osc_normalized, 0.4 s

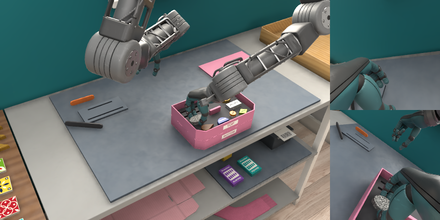R -32 167 835, 0 2 -100, 100 1 0, 28, tips 14 26 124, 23 68 125, 6 69 125, -11 43 55. L 220 212 887, 0 0 -100, -76 -65 0, 47, tips 15 -15 124, 24 -78 125, 6 -78 125, -10 -40 66. Base. Camera -688 683 1560, 66 -40 -64, -52 -86 0

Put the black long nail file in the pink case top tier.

[0.000, -0.001, 0.123, 0.000, 0.000, 0.000, 0.36, 0.005, -0.008, -0.001, 0.000, 0.007, -0.001, 0.000, 0.000, 0.000, 0.000, -0.013, 0.032, 0.000, 0.000, 0.000, 0.000, 0.000, 0.000, 0.02, 0.000, 0.000, 0.000, 0.000, 0.000, 0.000, 0.000, 0.000, 0.000, 0.000, 0.000, 0.000, 0.000, 0.000, 0.000]
